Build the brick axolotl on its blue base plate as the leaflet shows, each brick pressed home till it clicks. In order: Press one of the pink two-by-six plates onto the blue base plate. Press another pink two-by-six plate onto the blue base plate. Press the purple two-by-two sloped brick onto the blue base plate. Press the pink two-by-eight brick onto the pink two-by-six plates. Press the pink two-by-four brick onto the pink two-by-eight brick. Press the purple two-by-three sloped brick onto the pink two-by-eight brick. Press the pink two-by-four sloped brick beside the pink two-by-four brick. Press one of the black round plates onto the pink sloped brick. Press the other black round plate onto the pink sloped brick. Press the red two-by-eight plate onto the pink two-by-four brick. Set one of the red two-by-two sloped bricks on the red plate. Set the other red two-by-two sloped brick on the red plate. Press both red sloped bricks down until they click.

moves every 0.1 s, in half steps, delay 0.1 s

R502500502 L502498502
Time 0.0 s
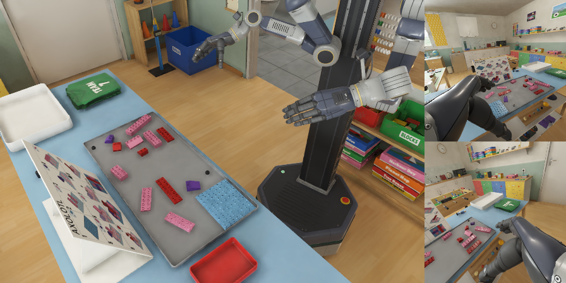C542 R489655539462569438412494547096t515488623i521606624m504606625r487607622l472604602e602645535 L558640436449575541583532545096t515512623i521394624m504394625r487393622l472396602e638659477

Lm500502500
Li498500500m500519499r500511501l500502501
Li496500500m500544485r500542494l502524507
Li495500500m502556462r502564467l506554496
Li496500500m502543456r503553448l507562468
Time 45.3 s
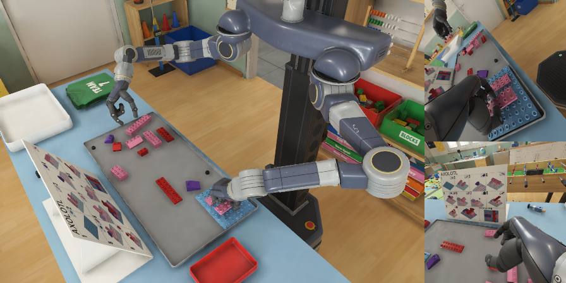C542 R417676481546573449420510441026t515519624i515575625m506544574r490540566l479539560e464662579 L506711409499600499562500421008t518469607i518438608m506455563r490457556l478458551e594641377

hold
Lm500500501
hold
hold
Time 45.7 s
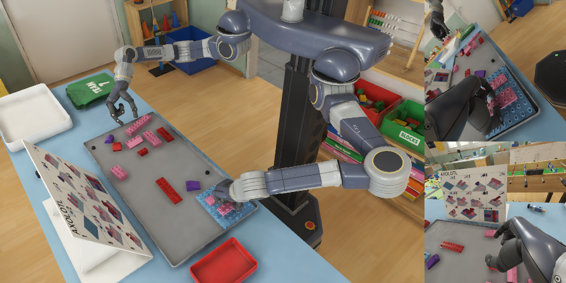C542 R417676481546573449420510441026t515519624i515575625m506544574r490540566l479539560e464662579 L507711409500600499561499421008t518469607i518438608m506455563r490457556l478458551e594640377

L500502500500502500500
L500506500500504500500
L500510500
L502514502
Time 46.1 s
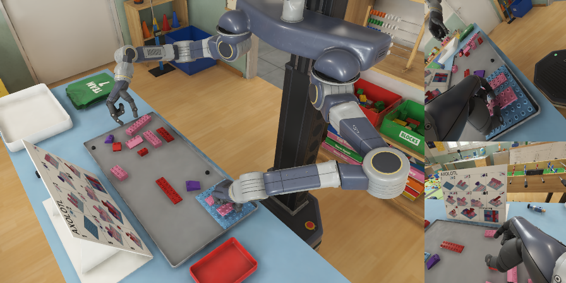C542 R417676481546573449420510441026t515519624i515575625m506544574r490540566l479539560e464662579 L507712409500600499560499420008t518469607i518438608m506455563r490457556l478458551e593641377

L502510502
L502504500
L502502500
L502504500
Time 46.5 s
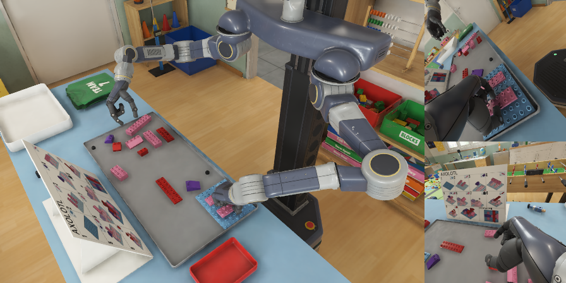C542 R417676481546573449420510441026t515519624i515575625m506544574r490540566l479539560e464662579 L507714409500600499559499420008t518469607i518438608m506455563r490457556l478458551e593642377

hold
L502502502
hold
Lt499496498
Lt500495498i501507497
Lt500494497
L502502502t500492497i501509496m500500499
L502506502t500491496i501510495
L502510502
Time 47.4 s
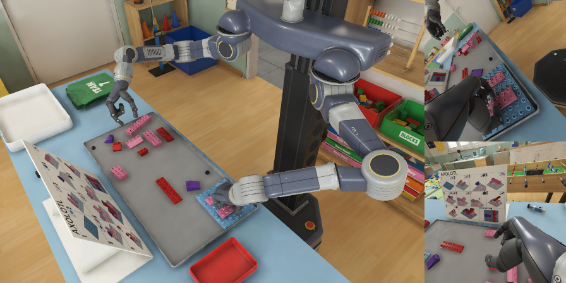C542 R417676481546573449420510441026t515519624i515575625m506544574r490540566l479539560e464662579 L507714409500600499560499420008t517469607i518438608m506455563r490457556l478458551e593643377

L502514500i502510495
L502518500
L502522500
L502524500t501490496i501510496
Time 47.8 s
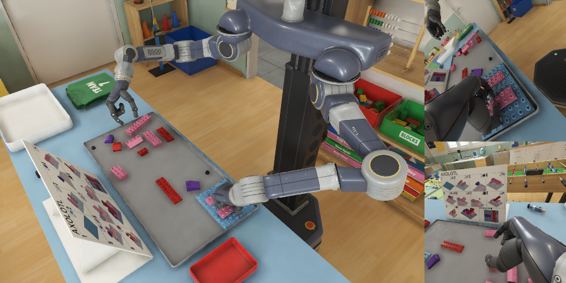C542 R417676481546573449420509441026t515519624i515575625m506544574r490540566l479539560e464662579 L507715409500600500560500420008t517469606i518437606m506455562r490457556l478458551e593644377

L502528500
L502532500
L502534502e494512501
L500534502498500498500e490506499
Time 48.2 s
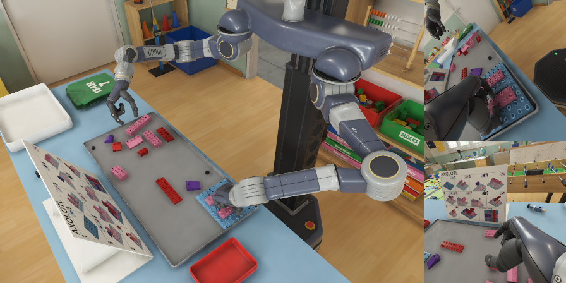C542 R417676481546573449420509441026t515519624i515575625m506544574r490540566l479539560e464662578 L507716409499600500560500420009t517469605i518437606m506455562r490457556l478458551e593644377

L500534502493500495500
L500532502491500493500
R498502498 L500500498502500502500
Li501510499
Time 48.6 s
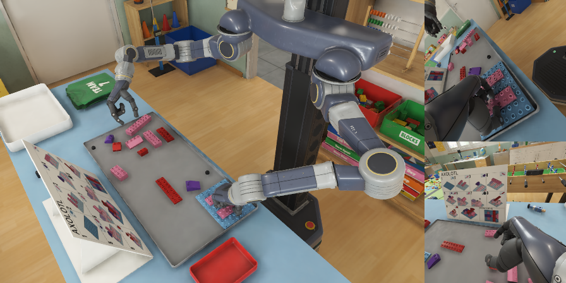C542 R417676481546573449420509441026t515519624i515575625m506544574r490540566l479539560e464662579 L507716409501600498559498420009t517470606i518438606m506455562r490457556l478458551e592643377

hold
hold
L500506500
L500504500
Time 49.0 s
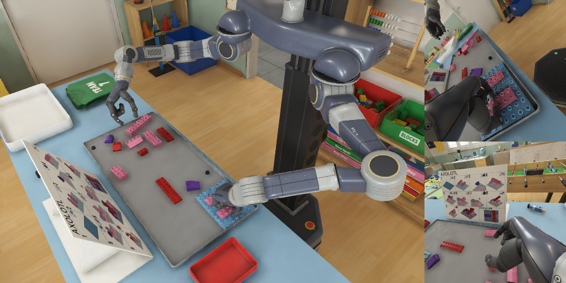C542 R417676481546573449420509441026t515519624i515575625m506544574r490540566l479539560e464662579 L506715409500600499560499420008t517470607i518438607m506455562r490457556l478458551e593643377

L502502500
L502500500
Lt501493497i501506497
Lt500498499i500502499
Lt500501500i500499500
Lt500503501i500498500
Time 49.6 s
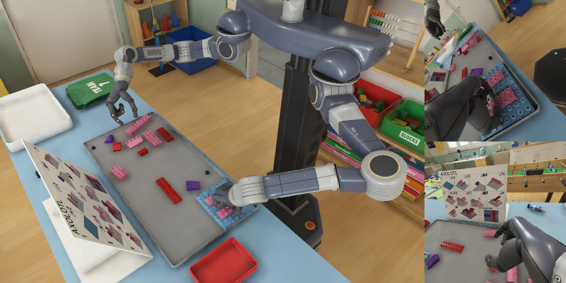C542 R417676481546573449420509441026t515519624i515575625m506544574r490540566l479539560e464662579 L506715409500600499560499420009t517470607i518438607m506455562r490457556l478458551e593643377

Lt500505500i500496500
hold
Lt500504500
hold
Lt499500500i499499500
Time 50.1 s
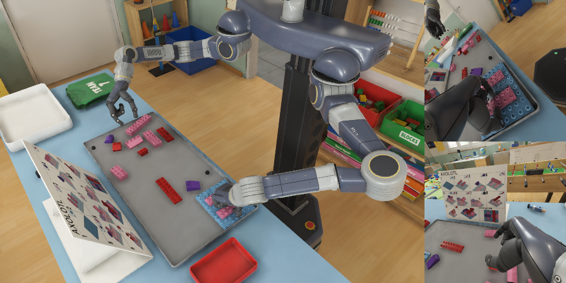C542 R417676481546573449420510441026t515519624i515575625m506544574r490540566l479539560e464662579 L506715409500600499560499420015t517474607i518434607m506455562r490457556l478458551e593643377

Lt500499500
Lt500499500
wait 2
R498492502500498502500 L502486500
R494486505501496506500 L502468500502498500500e502480498
R489486507501490514500 L503446494504492502500m500501505r500500503l500501503e518472500
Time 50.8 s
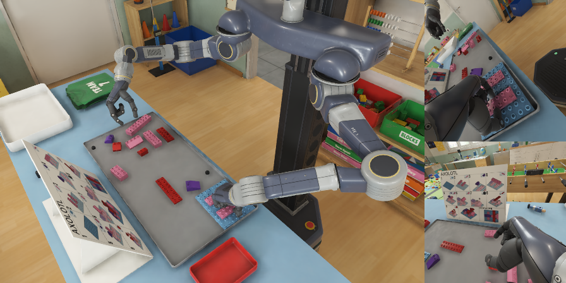C542 R416675481546574450420509440026t515519624i515575625m506544574r490540566l479539560e463662579 L506713409500600499560500420015t517474607i517433607m506455562r490457556l478458551e594641377

R481492512504484522500 L504428485506484503500i500499501m500501506r500502506e528468503
R475498515505480526500 L505426475509476505500m500500506r500501504l501502506e543476507
R472502517505476528500 L507434471513470507500m500500506r500503504e547486511
R472504517507476527500 L507446469515468508500m500500505r500501504l500500503e546492513
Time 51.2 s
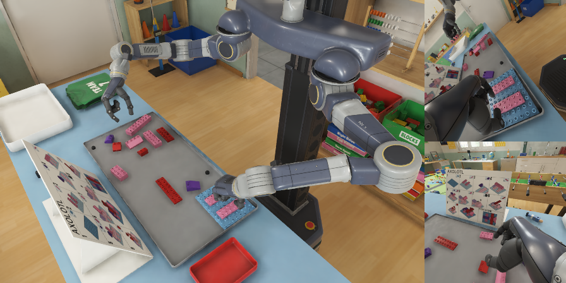C542 R412674484540581456427500432026t515519624i515575625m506544574r490540566l479539560e462660577 L507700406497600503569504427015t517474607i517433608m506456568r490458561l478460555e600636378

R472508517509476527500 L507456467515466506500m500501505r500502503l500500502e542494514
R471508515509474527500 L507462467515466504500r500500502l500500502
R471512515509474525500 L507468469515468504500r500500502
R472514517509474525500 L507472469517468504500
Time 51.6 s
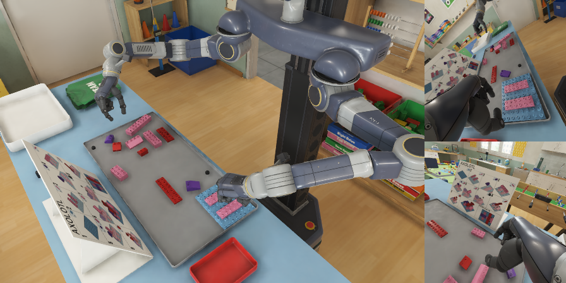C542 R404677488528591470445490417026t515519624i515575625m506544574r490540566l479539560e458658574 L508689398489598514586516451015t517474607i517433608m506456574r490460565l478461559e612635382

R472516517511472525500 L507474469516468502500
R470520517512472523500 L507478467516468502500e523490512
R472524517512472521500 L507480469518468502500
R472530517512472521500 L507482469518468500500
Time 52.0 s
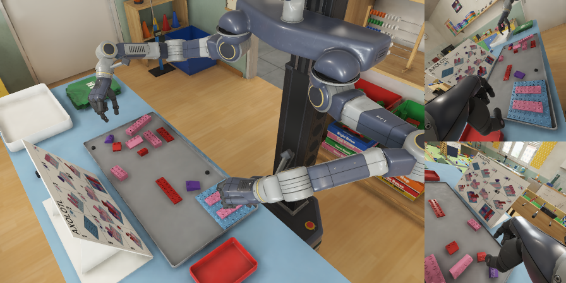C542 R397681492517597482465489407026t515519624i515575625m506544574r490540566l479539560e454656570 L509683391483596523594523476015t517474607i517433608m506456574r490460566l478461559e618634385

R472536517514472521500 L507484469518468500500
R471546515516472518500e483490476 L507484467518468498500
R475554515514474517500e486494477 L507486469520468498500
R481556512511482513500 L507488469520470498500
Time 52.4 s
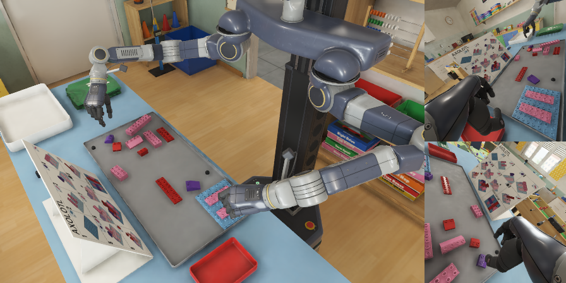C542 R390689496506600494485495401026t515519624i515575625m506544574r490540566l479539560e451655566 L510680385478593530597524500015t517474607i517433608m506456574r490460566l478461559e621633387

R489554507507488507500 L507488469520470498500
R496540504504494504500 L507488469522470496500e504482504
R500526502 L507490469522472496500e500476502
L507492469522472496500
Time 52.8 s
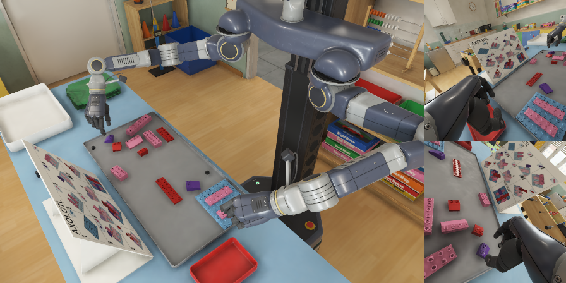C542 R387701497501600500495500400026t515519624i515575625m506544574r490540566l479539560e450657562 L510678379471587539595519526015t517474607i517433608m506456574r490460566l478461559e623630388

R502502500 L507492469521472494500
L505492469521472494500
L505494471523474493500
L507496471523474493500e494496497
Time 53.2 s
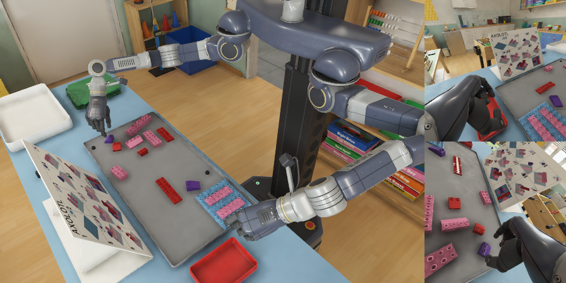C542 R387702497500600500495500400026t515519624i515575625m506544574r490540566l479539560e451658562 L511676372466581547587509548015t517474607i517433608m506456574r490460566l478461559e623625389

L507498471521476492500e491498495
L506500477517482494500e494492497
L504502483513486495500e489490495
L503504490510490495500e494494497
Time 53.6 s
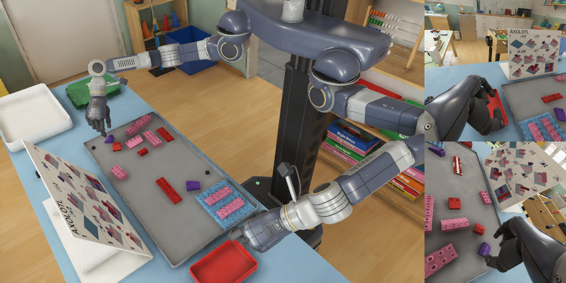C542 R387702497500600500495500400026t515519624i515575625m506544574r490540566l479539560e451658562 L512675366461575554578495563015t517474607i517433608m506456574r490460566l478461559e622623388

L501504494506494497500e494496497
L502502498
hold
hold
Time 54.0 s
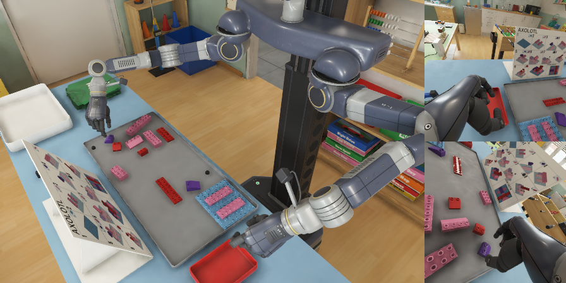C542 R387702497500600500495500400026t515519624i515575625m506544574r490540566l479539560e451658562 L512676364460573555574490567015t517474607i517433608m506456574r490460566l478461559e621622388

R500510502
R500522504
R500530502
R502530502
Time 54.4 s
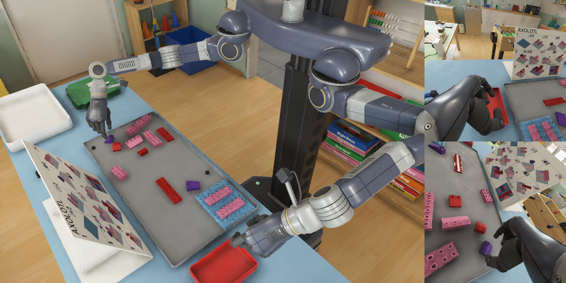C542 R387706498500600500495500400026t515519624i515575625m506544574r490540566l479539560e451659562 L512676364460573555574490567015t517474607i517433608m506456574r490460566l478461559e621622388

R502526502
R502520502
R502514500
R502508500
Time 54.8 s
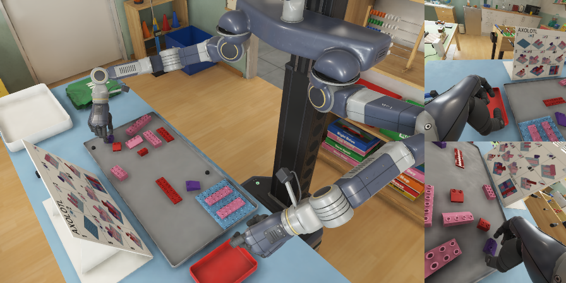C542 R387711498500600500495500400026t515519624i515575625m506544574r490540566l479539560e452662561 L512676364460573555574490566015t517474607i517433608m506456574r490460566l478461559e621622388

R500504500
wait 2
R502498502
Rt500504500i500497500
Rt500505500i500496500
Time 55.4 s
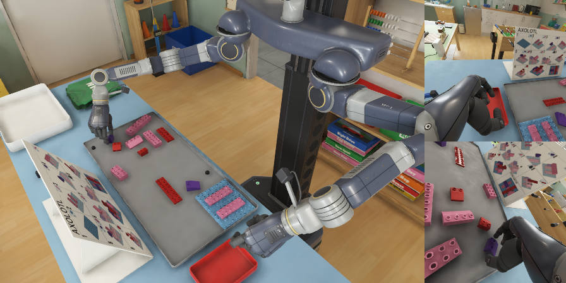C542 R387712498500600500495500400026t515519624i515575625m506544574r490540566l479539560e452662560 L512676364460573555574490566015t517474607i517433608m506456574r490460566l478461559e621622388

hold
Rt500504500i500496500
Rt500503500i500496500
Rt500503500
Rt500503500i500496500
Rt500502500i500498500
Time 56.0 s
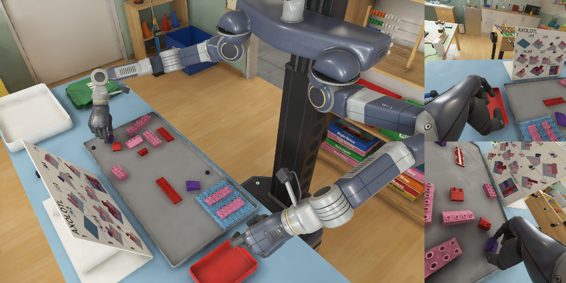C542 R387712498500600500495500400016t515525624i515570625m506544574r490540566l479539560e452662560 L512676364460573555574490566015t517474607i517433608m506456574r490460566l478461559e621622388

Rt500509498i501491498m500500498r500501498l500500498
Rt501516495i502484495m500500497r500500497l501500497
Rt501519494i502481494m500500497
Rt502519495i503481495m500500497r500500497l501501497
Rt502519495m500500497r500500497
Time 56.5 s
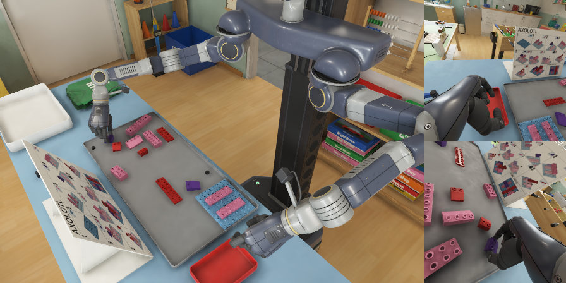C542 R387712498500600500495500400014t515527624i515568625m506544571r490540563l479539557e452662560 L512676364460573555574490566015t517474607i517433608m506456574r490460566l478461559e621622388

Rm500500497l500500498
Ri502481494m500500497r500500497l500500498
R502496502
R502488502m500500497r500501497l500501498
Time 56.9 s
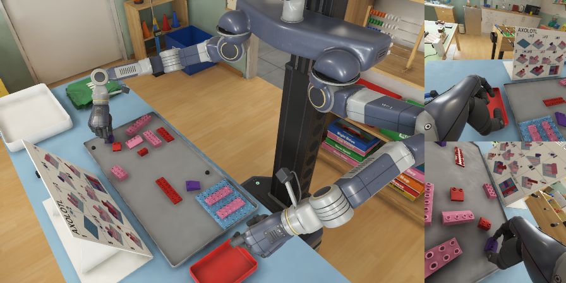C542 R387712498500600500495500400014t515527624i516568625m506544567r490540560l479540554e452662561 L512676364460573555574490566015t517474607i517433608m506456574r490460566l478461559e621622388

R504476500e499486506
R510458497498502500500m500500497r500501498l500501498e497480512
R519448490500506500500
R547462471500512500500
